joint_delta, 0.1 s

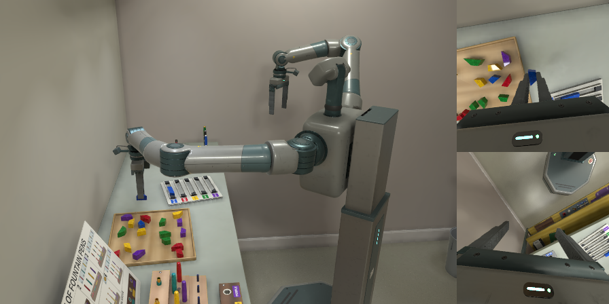R joints -18 132 29 116 -52 78 -141, 470 -358 305, 0 0 -100, 0 100 0, 128. L joints 94 49 -97 76 -87 87 68, 696 416 80, 0 0 -100, 65 -76 0, 19. Torso joints 646. Base. Camera -452 1459 886, 52 -77 -38, -83 -56 0

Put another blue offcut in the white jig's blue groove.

R498499499502498497501500 L495466506506503501760481 T502 B500500500
